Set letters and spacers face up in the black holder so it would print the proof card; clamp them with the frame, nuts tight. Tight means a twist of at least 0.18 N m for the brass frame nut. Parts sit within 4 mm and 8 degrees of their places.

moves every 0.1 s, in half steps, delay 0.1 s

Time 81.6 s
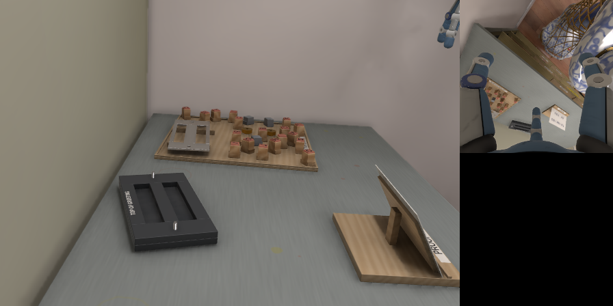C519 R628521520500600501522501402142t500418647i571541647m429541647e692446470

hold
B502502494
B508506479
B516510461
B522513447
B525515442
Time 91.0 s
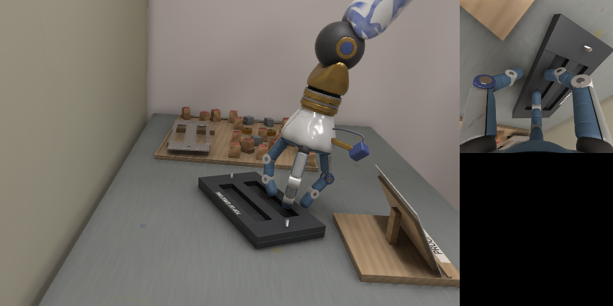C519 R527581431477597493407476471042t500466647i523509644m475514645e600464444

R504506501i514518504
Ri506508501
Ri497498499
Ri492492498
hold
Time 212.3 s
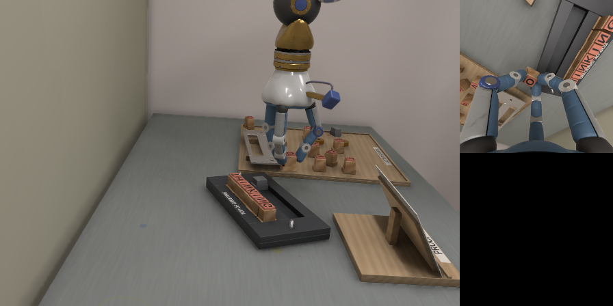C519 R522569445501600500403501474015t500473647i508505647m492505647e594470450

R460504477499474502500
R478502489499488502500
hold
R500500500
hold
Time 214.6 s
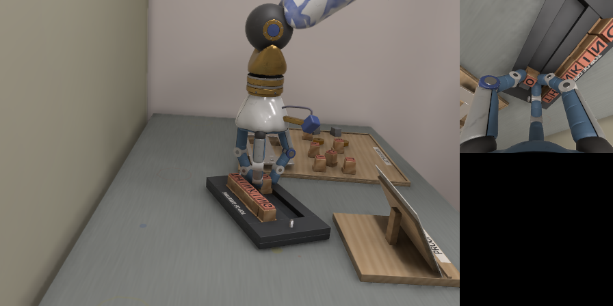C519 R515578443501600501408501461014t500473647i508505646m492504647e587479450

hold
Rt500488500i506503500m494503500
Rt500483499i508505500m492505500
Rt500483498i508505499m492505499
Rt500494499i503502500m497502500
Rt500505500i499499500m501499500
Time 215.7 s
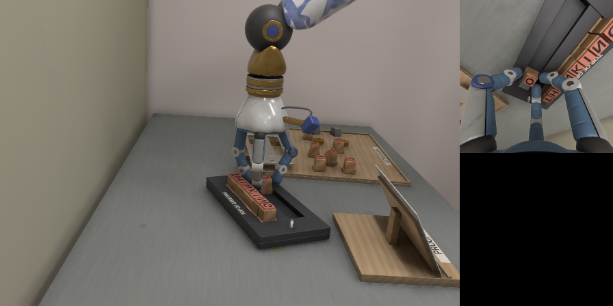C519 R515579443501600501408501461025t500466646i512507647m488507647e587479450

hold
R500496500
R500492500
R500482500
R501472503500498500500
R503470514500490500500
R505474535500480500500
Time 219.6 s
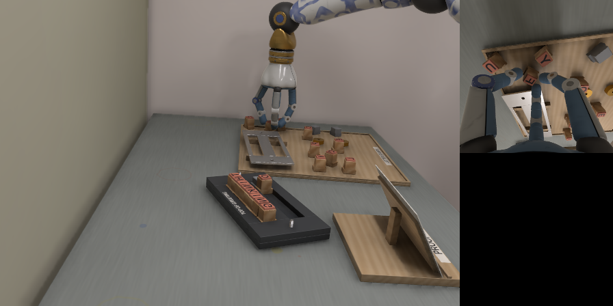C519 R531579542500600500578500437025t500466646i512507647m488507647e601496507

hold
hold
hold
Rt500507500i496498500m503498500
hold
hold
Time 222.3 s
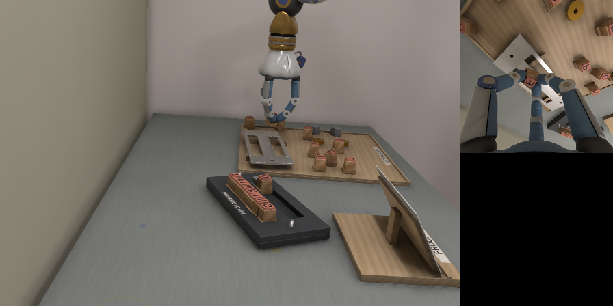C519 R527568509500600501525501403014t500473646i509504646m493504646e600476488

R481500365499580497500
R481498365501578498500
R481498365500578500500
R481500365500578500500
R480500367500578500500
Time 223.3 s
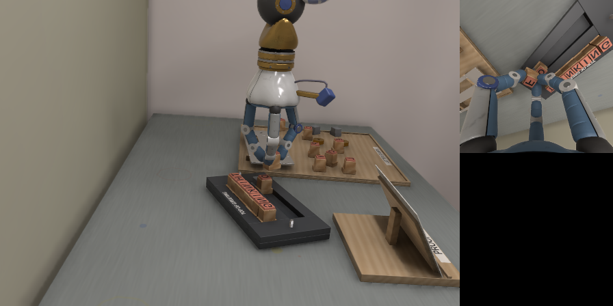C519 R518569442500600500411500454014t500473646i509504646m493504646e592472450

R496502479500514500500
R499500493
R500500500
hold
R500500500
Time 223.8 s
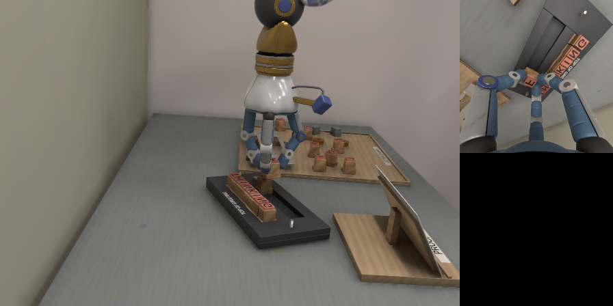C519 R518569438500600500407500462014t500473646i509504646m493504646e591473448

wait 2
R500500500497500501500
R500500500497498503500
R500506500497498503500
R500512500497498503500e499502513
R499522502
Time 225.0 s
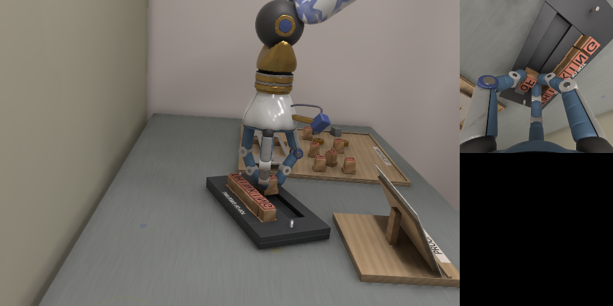C519 R517577438498600497408497461014t500472646i509504646m493504646e589476450

R499508504
R499504504
hold
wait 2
Rt500497500i506503500m492505500
Rt500495500i508505499
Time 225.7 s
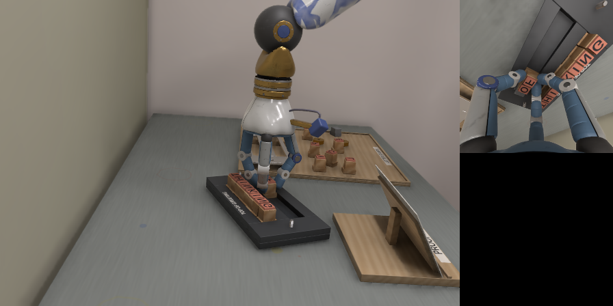C519 R517579439498600497408497461015t500472646i509504646m493504646e589476450

Rt500494500i508505499m492505499
Rt500497500i504502500m496502500
Ri499499501m501499501
Ri496498501
Rt500500501m503498501
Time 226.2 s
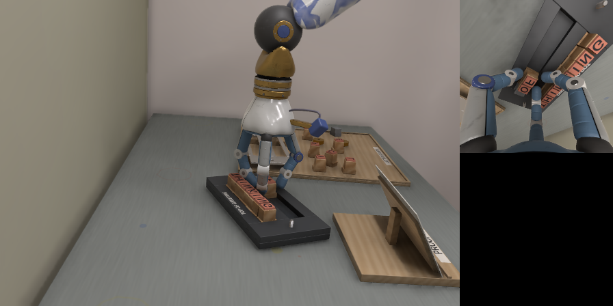C519 R517579439498600497408497461029t500467646i515508646m485509646e589476450

hold
hold
Rt500499500
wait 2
R500496500
R500490500
R500480500
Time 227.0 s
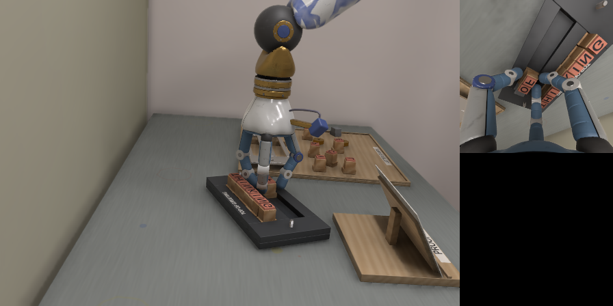C519 R517578439498600497408497461025t500466647i512507646m488507646e589476450

R503472503
R507470516
R512476535500498500500
R522486567500494500500
R534492598501492498500
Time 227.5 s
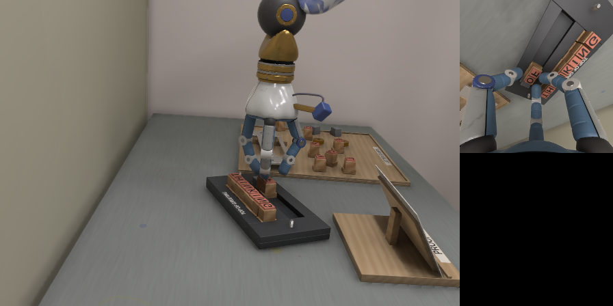C519 R519572444498600497409497460025t500466647i512507646m488507646e593471454

R543496617501492498500
R545500624503492499500
R547500625502490501500
R545500624500490500500
R546498626501490498500
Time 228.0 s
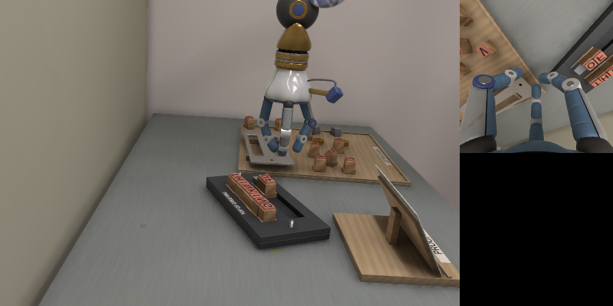C519 R530571475498600498412497452025t500466647i512507646m488507646e601466469

R546500626501490498500
R545500624503490499500
R545500624503490499500
R544500626503492499500
R544500626501492498500
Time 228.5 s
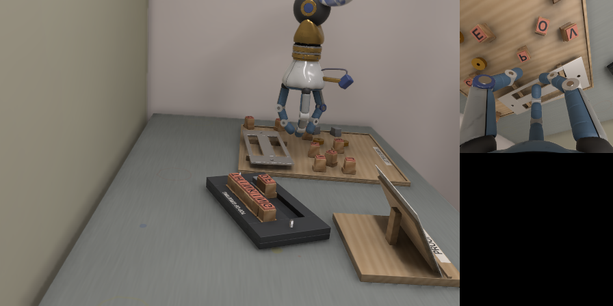C519 R542571508499600499417499444025t500466647i512507646m488507646e607467484

R544500626502490501500
R544500621502490501500
R538500608502492501500
R532504591503494499500
R523506565503496499500
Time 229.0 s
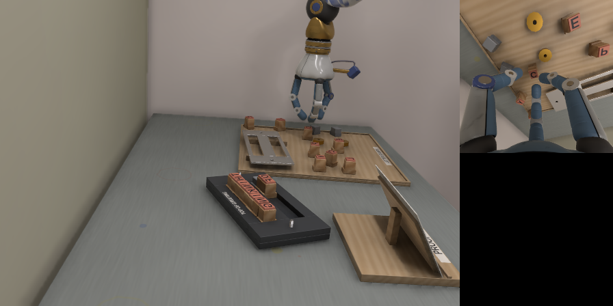C519 R553572540499600499422499438025t500466647i512507646m488507646e612473498

R514506540500496500500
R507504520
hold
R500500500
hold
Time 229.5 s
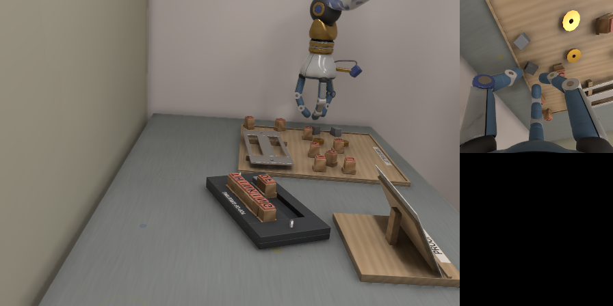C519 R555573548500600499423499436025t500466647i512507646m488507646e612475501

hold
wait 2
R500504500
R502508501
R503518499
R503526499
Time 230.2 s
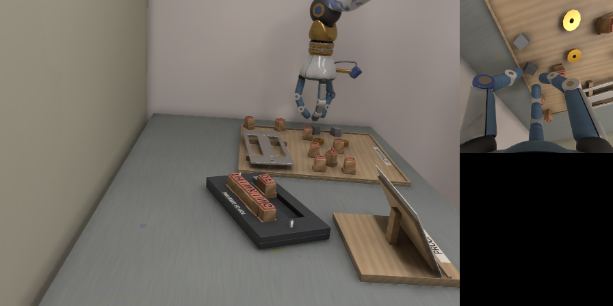C519 R556574548500600500423499436025t500466647i512507646m488507646e612476501

R500530500
R500528500
R500520500
R500510500
R500504500
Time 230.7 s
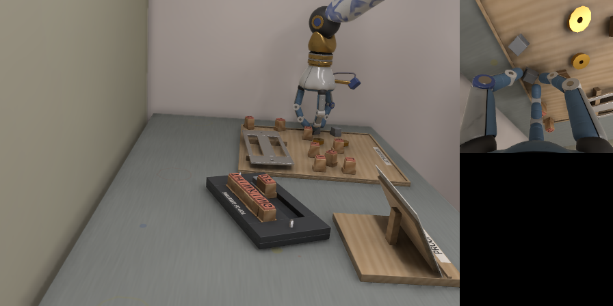C519 R556581547500600499423499436025t500466647i512507646m488507646e611479503

hold
hold
hold
Rt500508500i496498500m504498500
hold
Rm503498500
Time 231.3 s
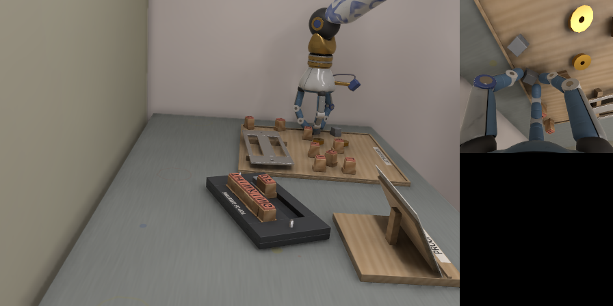C519 R556581547500600499423499436019t500471647i510506647m490506647e611479502

Rt500503500
Rt500504500i498499500m502498500
Rt500505499i497498499m503497499
Rt500506498i497497499m504497499
Rt500507497i497496498m505496498
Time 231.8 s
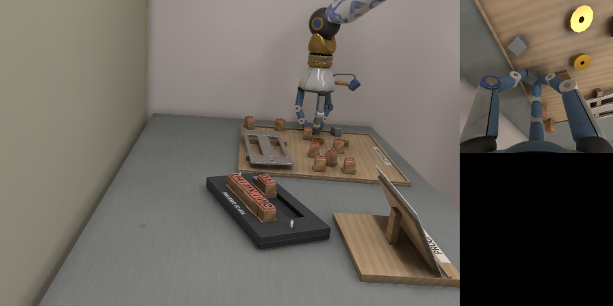C519 R556581547500600499423499436016t500473647i509506647m491506647e611479502

Rt500507496i497495497m505495497
Rm505494496
hold
hold
R500494500
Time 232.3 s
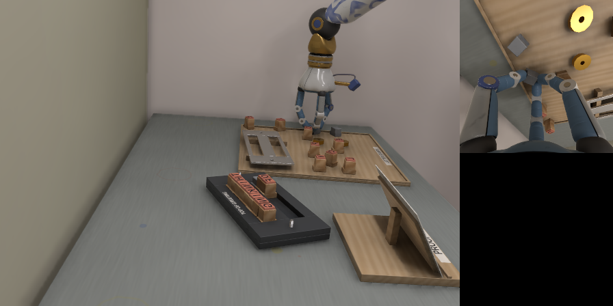C519 R556581547500600499423499436015t500473646i509505647m492505647e611479502

R500486500
R500468500
R499454497
R494452483
R488460461501502498500
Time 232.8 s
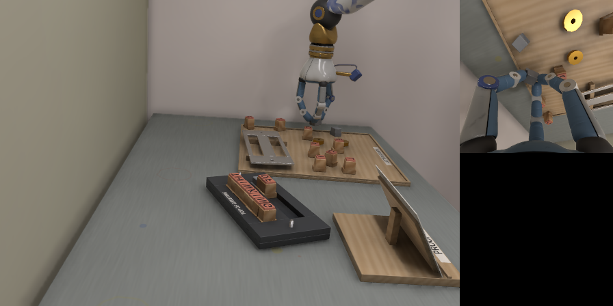C519 R555573546500600500423499436015t500473646i509505647m492505647e612475500

R475476427501506498500
R467490396500508500500
R461498377500510500500
R459500371500510500500
R457500371500510500500
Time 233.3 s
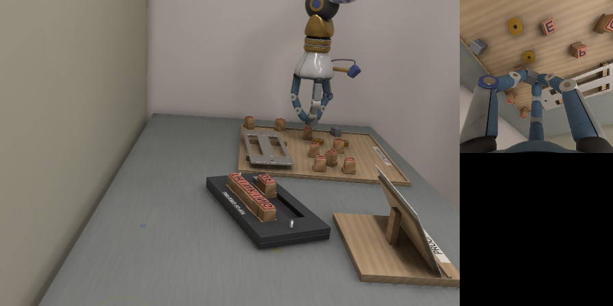C519 R547570519500600501418500442015t500473646i509505647m492505647e609466486

R457498371498510499500
R457498371498510499500
R459500371498510499500
R459500371500510500500
R457500371500510500500
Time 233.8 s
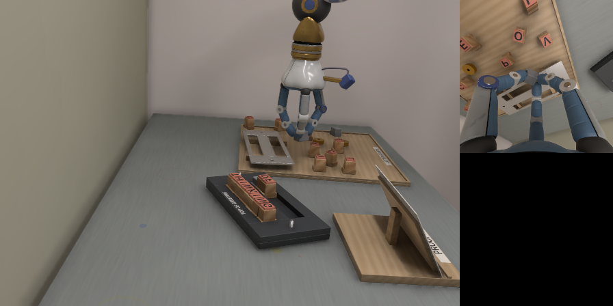C519 R536570485500600500413500450015t500473646i509505647m492505647e603464470

R457500371500510500500
R459500371498510499500
R459500371498510499500
R458500375500510500500
R462500385500510500500
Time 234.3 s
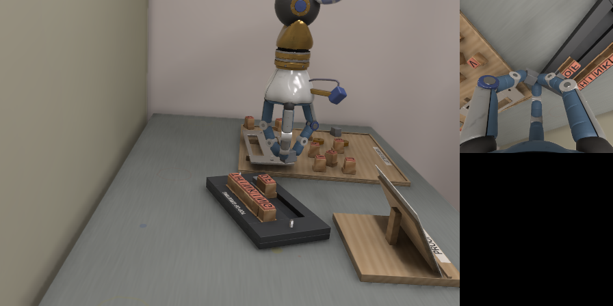C519 R525570451501600500409501459015t500473646i509505647m492505647e596468455

R469500401499508502500
R476502430
R485504457499502502500
R493502480500502500500
R499502493
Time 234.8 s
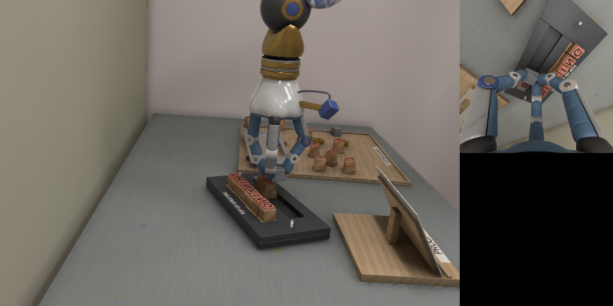C519 R519570434500600501407500463015t500473646i509505647m492505647e592473447

hold
hold
hold
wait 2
R499498502497502501500
R499500502497506503500
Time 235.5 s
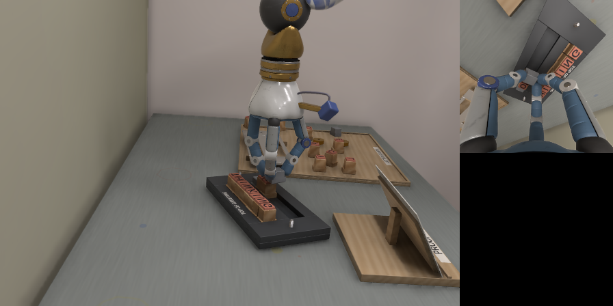C519 R519570434500600500407500463015t500473646i509505647m492505647e592473447

R499506502497508503500
R499512502497506503500
R499520502
R500524500
R500526500
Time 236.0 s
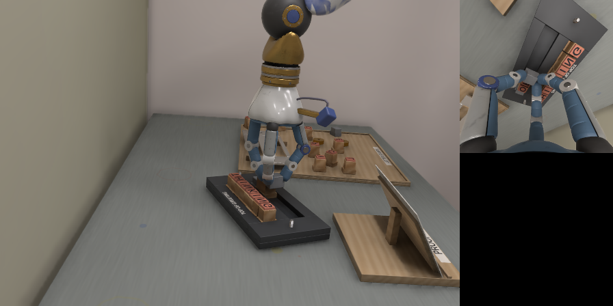C519 R519574434498600498406497467015t500473646i509505647m492505647e591473448

R500522500
R499518502
R499512504
R498506506
R499502504
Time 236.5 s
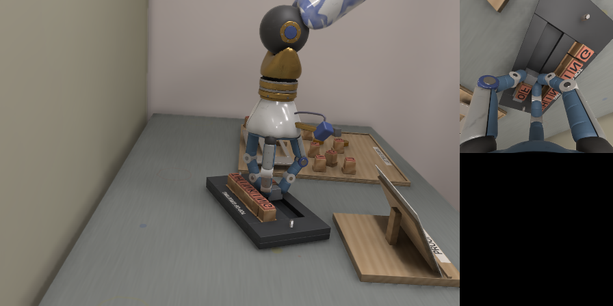C519 R519579435498600498406497467015t500473646i509505647m492505647e589475448

hold
R499500502
hold
hold
Rt500491500i503502500m494503500
Rt500486500i504503500m492505500
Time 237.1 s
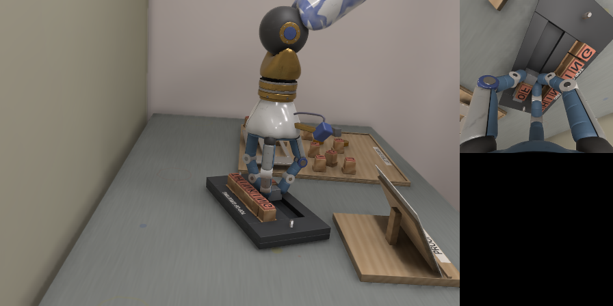C519 R519579435498600498406497467015t500473646i509505647m492505647e589475448

Rt500483499i505503500m492505499
Rt500494500i502501500m496502500
Rt500504500m501499500
Rt500508501i499499500m503498501
Rt500506501
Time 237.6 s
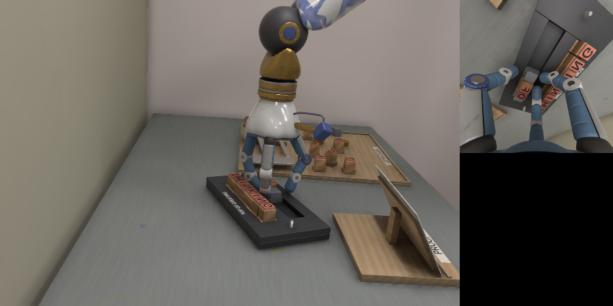C519 R518579435498600498406497467030t500462646i513507646m486509646e589475448

Ri499500500m502498500
Rm501499500
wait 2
R500496500
R500490500
R500478500
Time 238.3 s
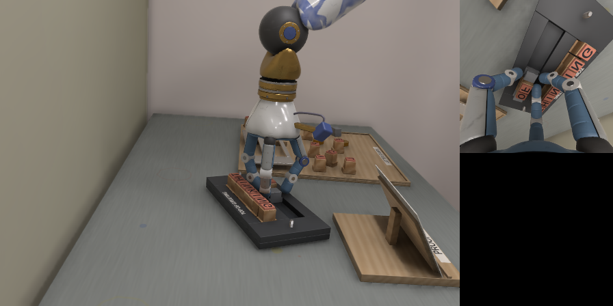C519 R518578435498600498406497467025t500466647i512507646m488507647e590475448

R500470504500502500500
R503470519500514500500
R507476542501530498500
R513486579499556497500
R520494610499578497500
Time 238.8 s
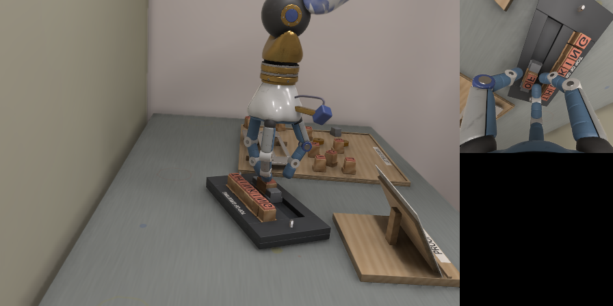C519 R519572441498600498402498482025t500466647i512507646m488507647e593471451

R524498628499590497500
R524500633499594497500
R523500635501598498500
R524498637501598496500
R523498635501596496500
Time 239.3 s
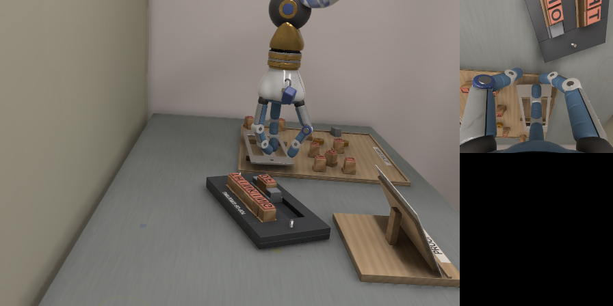C519 R525571475498600498421500562025t500466647i512507646m488507647e595469460

R523500635501596498500
R523502636501596498500
R524500637501596498500
R523500636501596498500
R523500635501596498500
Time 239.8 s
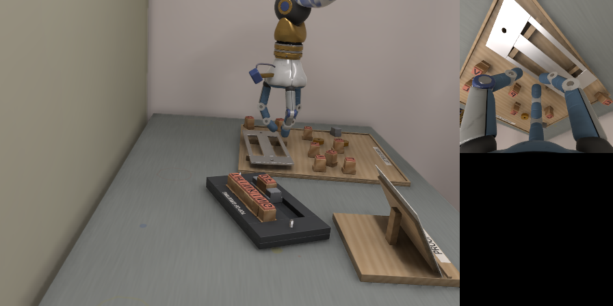C519 R531571511499600499498501600025t500466647i512507646m488507647e593476472

R523500635503596499500
R522500632503594499500
R520502620503586499500
R518504604503574499500
R513506574502554501500
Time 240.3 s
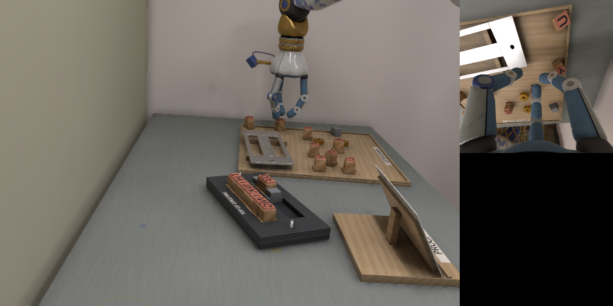C519 R537572545500600499573500569025t500466647i512507646m488507647e590491489

R509506547502534501500
R504504521500516500500
R501502507500506500500
hold
R500500500
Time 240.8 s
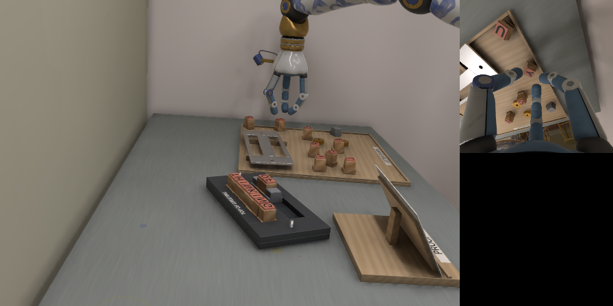C519 R539573554500600500586500550025t500466647i512507646m488507647e591496494

hold
hold
R500500500
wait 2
R499502497
R499506497
R499516497
R499524497
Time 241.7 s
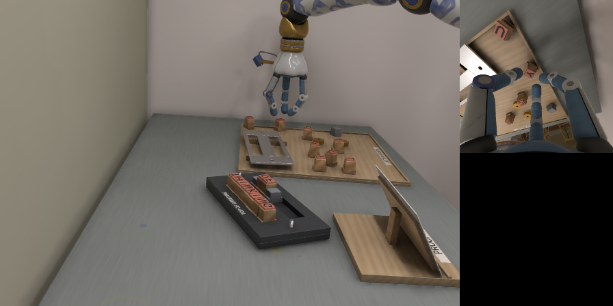C519 R539574554500600500586500551025t500466647i512507646m488507647e591497494

R499526497
R499524497
R500516500
R500508500
R500504500
